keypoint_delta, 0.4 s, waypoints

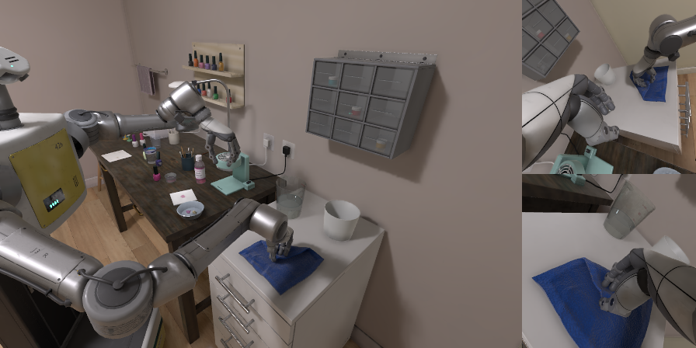R 66 610 608, -1 100 -1, 44 1 90, 20, tips 15 32 134, 25 68 136, 6 69 135, -11 69 131. L -121 363 781, 0 100 0, -99 0 12, 31, tips 15 -27 134, 25 -74 135, 6 -74 135, -11 -75 131. Camera 603, 1 46 89, 100 -3 0

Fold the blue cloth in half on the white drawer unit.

R502500504506500513493499488t501505500i500490499m500492500r500492500 L500500501495501499504501499t500500500i500500501m500500500r500500500
